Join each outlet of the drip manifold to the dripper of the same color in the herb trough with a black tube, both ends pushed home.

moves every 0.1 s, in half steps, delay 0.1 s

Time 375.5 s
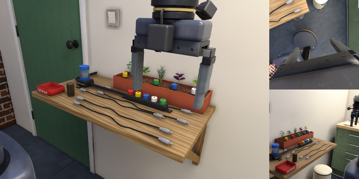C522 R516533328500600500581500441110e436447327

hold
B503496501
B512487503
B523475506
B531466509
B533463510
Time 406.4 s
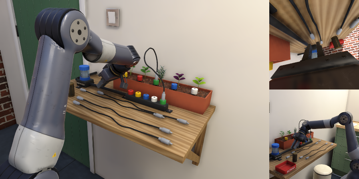C522 R463578459442570541443500418019e460509364

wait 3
R501498496
hold
hold
R500500500
R500504500
R500512500
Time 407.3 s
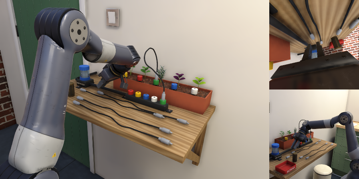C522 R463579459442570541443500418019e461509364

R498520499
R497528500
R497528500
R497524500
R498514499
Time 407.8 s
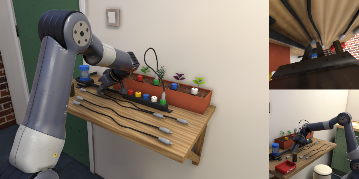C522 R462585459442570541443500418019e461510367

R500508497
R501504498
hold
hold
hold
R498498499500500500481
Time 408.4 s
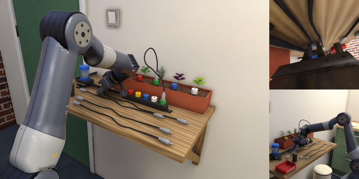C522 R462587459442570541443500418019e462510367

hold
hold
hold
R501492498
R501482498
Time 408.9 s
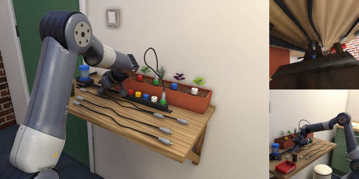C522 R462586459442570541443500418012e462510367

R507464498501496493500
R514442499500488482500
R525422498504480469500
R540412500504472456500
R547414501505466449500
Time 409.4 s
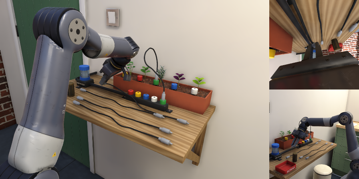C522 R468570459454582535456513411012e459509364

R551416502506464444500
R551426502506464444500
R555434504506464444500
R554448505505464446500
R557460505505462443500
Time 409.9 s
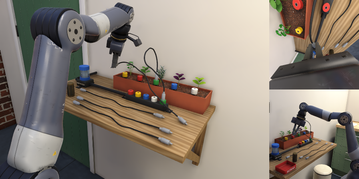C522 R482551460490595530501530405012e457509366

R555474504508462443500
R554486505508464443500
R554498505506464444500
R553510507506464444500
R553520507506464444500
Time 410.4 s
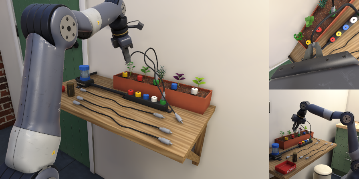C522 R498549462529588538549521415012e453506361

R552528508505464446500
R546532508504470453500
R536532508505478464500
R523528507504486480500
R513520503502494491500
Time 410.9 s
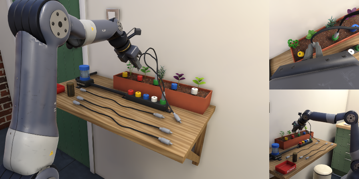C522 R508557465548571551572501431012e452505356

R504512501
hold
hold
hold
R503506497
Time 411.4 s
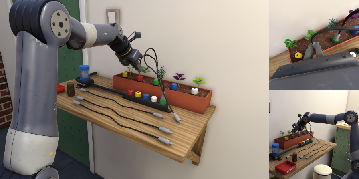C522 R509558465549571551573500431012e452505357

R505514497
R505514497
R501510498
R500516500499500502500
R500526500497498503500
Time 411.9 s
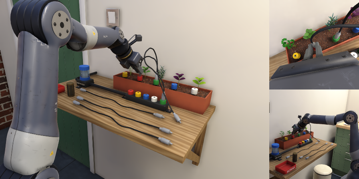C522 R510561465549571551573500431012e453505358

R501538498495486503500
R503550500493472505500
R504546501493466505500
R504546501490470505500
R504542501490496505500
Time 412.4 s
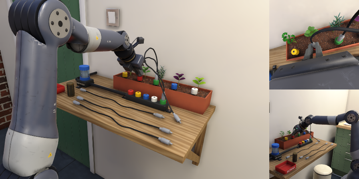C522 R509564465536570562586500449012e454505355

R504536501490522505500
R503528500492532503500
R503516500495532503500
R503506500497522503500
R501496498500508500500
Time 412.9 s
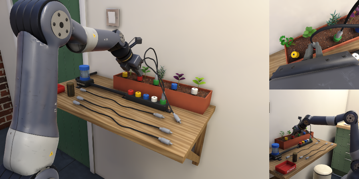C522 R509564465548571552573500432012e453505357

R501494498500502500500
hold
hold
R501494498501500498515
hold
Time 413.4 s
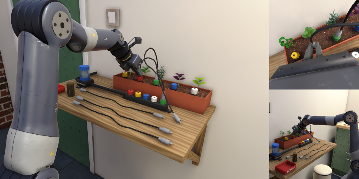C522 R509563465549570552573500431018e453505357

hold
hold
R500498497
R495494493
R489484488
R479466476
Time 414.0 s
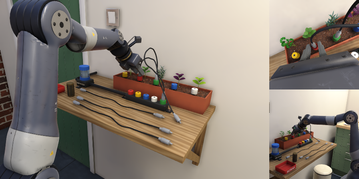C522 R509562464549570552573500431027e452505356

R468452461
R461450442496498499500
R463462427489492498500
R474486408480484496500
R489514394473478495500
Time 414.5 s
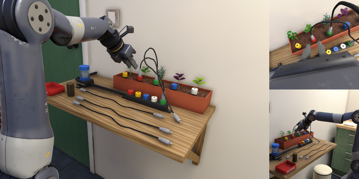C522 R500551450548572550576495435027e446501339

R507534392468476491500
R524542394464472490500
R545546398464470490500
R562546405464472490500
R575546417465472488500
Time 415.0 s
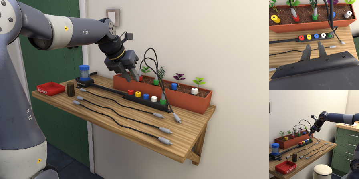C522 R505561422544582538588471461027e441501326

R586546424465470488500
R593546430464470487500
R597546436465472488500
R594544444468474488500
R586538451472476489500
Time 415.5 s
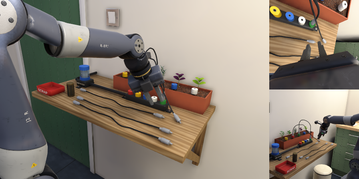C522 R529574402544587522589455498027e446501333

R566528465478482491500
R544518477484488494500
R521508492
hold
R500500500
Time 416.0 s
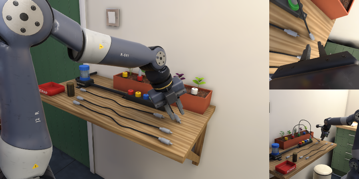C522 R541580395546587515586452516027e452501337

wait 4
R500500500
hold
R500500500
hold
hold
R499500502495502496500
R497500500491504492500
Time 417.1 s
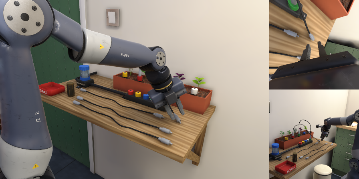C522 R541580396548587514586451516027e452501338

R495502503484508488500
R496506507479512484500
R502512513482512487500
R507516517488508489500
R510518516
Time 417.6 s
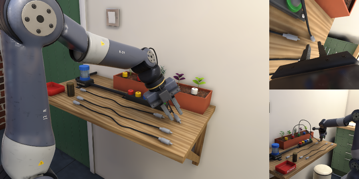C522 R541582398558582496581444517027e455502343

R509520514
R508514509500500500500
R503506505
R503502503
R502502501500500500500
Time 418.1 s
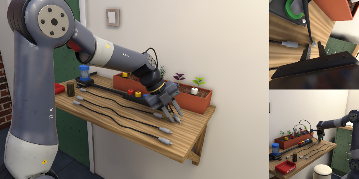C522 R543585401558581495581443517027e457503346

hold
hold
R500502500500500500473
hold
hold
R501500498
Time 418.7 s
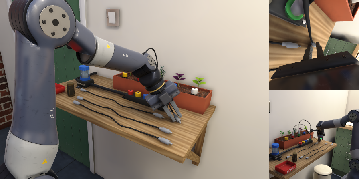C522 R543585401558581495581443517013e458503347

hold
hold
R498494499
R498484499
R485472502507504501500
R461462508519510503500
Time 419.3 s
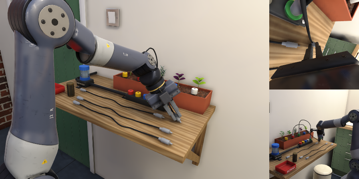C522 R543583401558581495581443516012e456503345

R433460518533518505500
R406466532544528507500
R390472550553536509500
R391476564558538513500
R399476576559540515500
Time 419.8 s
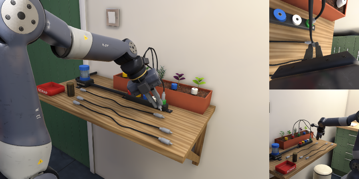C522 R520574410555583513582449475012e445501333

R409476585559540515500
R424478598560540513500
R442478609560540513500
R461486604553534509500
R483498583539524507500
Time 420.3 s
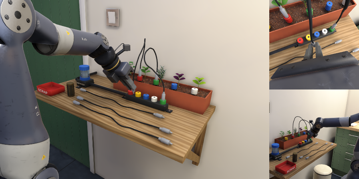C522 R499568436555575537567486427012e445501338

R496508555524516506500
R503510524511506502500
R502508507
R503504500
hold
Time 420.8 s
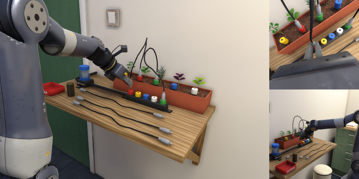C522 R498570446557570543560500420012e446502344

hold
hold
R501504498
R503508497502500501500
R503510497
R501510498
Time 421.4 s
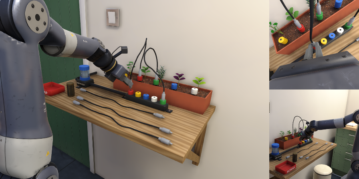C522 R499571446557570543560501420012e446502344

R500518500499500502500
R500528500497498503500
R501536498496486505500
R503544500495472506500
R503546500492466506500
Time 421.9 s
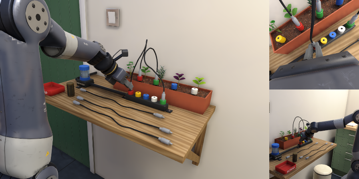C522 R499574446554570548566501425012e447501343

R503544500491470508500
R501538498492494506500
R501532498493520505500
R500522500493534505500
R498512499496534505500
